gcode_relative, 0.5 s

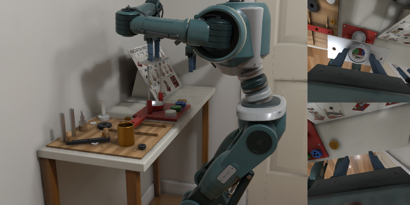R 287 -371 151, 0 0 -100, 5 -100 0, 59. L 379 -71 252, 0 0 -100, 1 -100 0, 67. Base. Camera -170 1353 455, 35 -90 -26, -93 -36 -3

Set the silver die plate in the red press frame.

T1 G91 G1 X0.0 Y0.0 Z0.0 A0.0 B0.0 C0.0 S59.3
T2 G91 G1 X1.0 Y1.0 Z-15.3 A0.0 B0.0 C0.0 S56.7
